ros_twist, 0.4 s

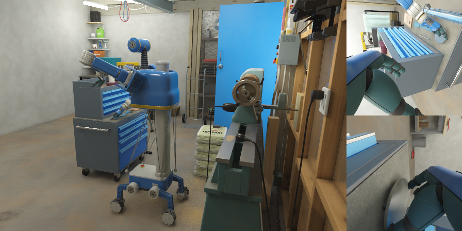R 560 -317 716, 70 0 -71, -1 100 0, 64, tips 15 -6 124, 15 101 125, 6 45 63. L 527 13 1094, 70 3 -71, 1 100 5, 92, tips 15 7 124, 21 -100 125, 5 -101 125. Base. Camera -846 1930 1373, 31 -92 -24, -95 -32 1

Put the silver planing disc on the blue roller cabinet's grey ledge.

right_twist: {linear: {x: -0.001, y: -0.001, z: -0.009}, angular: {x: 0.00, y: 0.00, z: 0.00}}
right_gripper: {position: 0.049}
right_thumb: {thumb_x: 0.000, thumb_y: 0.000, thumb_z: 0.000}
right_index: {index_x: 0.000, index_y: 0.000, index_z: 0.000}
right_middle: {middle_x: 0.000, middle_y: 0.000, middle_z: 0.000}
left_twist: {linear: {x: 0.000, y: 0.000, z: 0.000}, angular: {x: 0.00, y: 0.00, z: 0.00}}
left_gripper: {position: 0.092}
left_thumb: {thumb_x: 0.000, thumb_y: 0.000, thumb_z: 0.000}
left_index: {index_x: 0.000, index_y: 0.000, index_z: 0.000}
left_middle: {middle_x: 0.000, middle_y: 0.000, middle_z: 0.000}
cmd_vel: {linear: {x: 0.000, y: 0.000}, angular: {z: 0.000}}
